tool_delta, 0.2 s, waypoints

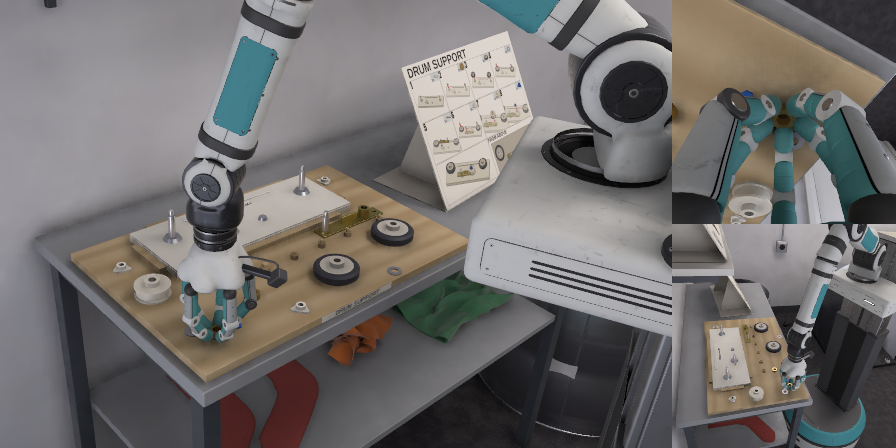R -131 717 924, 0 100 1, -97 0 -24, 18, tips 0 -18 147, 16 -5 147, 10 14 148, -10 13 147, -17 -6 147. Base. Camera 748, 3 50 87, 100 -7 0

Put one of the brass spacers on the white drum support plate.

R500500500499499500484t500512494i485505491m490486490r509486490l516505490
